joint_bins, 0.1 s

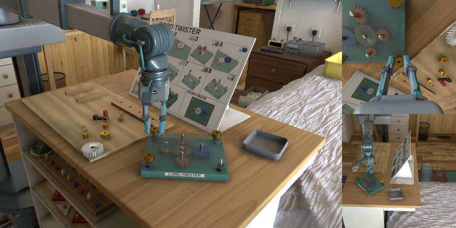R joints -5 85 178 178 0 -84 -125, 861 67 61, 1 0 -100, -77 -64 0, 23. Torso joints 675. Base. Camera 1342 -390 430, -61 66 -44, 73 69 2

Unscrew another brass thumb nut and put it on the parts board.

128 129 128 128 127 128 121 1 128 128 128 128
